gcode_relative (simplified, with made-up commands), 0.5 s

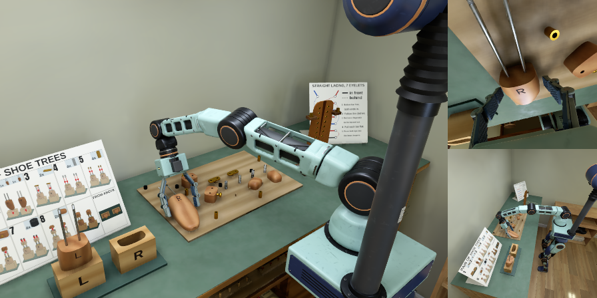R 574 160 38, -47 4 -88, -6 -100 -1, 101. Base. Camera -308 692 811, 69 -55 -47, -61 -79 3

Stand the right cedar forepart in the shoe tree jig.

G91 G1 X-0.2 Y-0.1 Z-0.4 A0.0 B0.0 C0.0 S69.7
